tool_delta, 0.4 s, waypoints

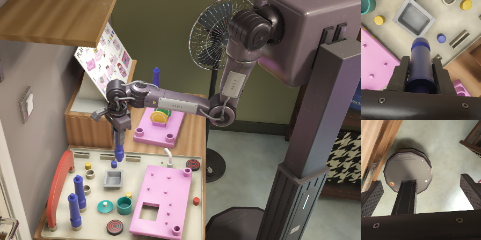R 403 775 1620, 0 100 0, 85 0 53, 110. L -155 1030 1138, 0 100 0, -59 0 81, 31. Base. Camera 1995, 4 63 77, 100 -7 0

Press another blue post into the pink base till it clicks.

R500501500500500500500 L351524479500500527489 B500500500
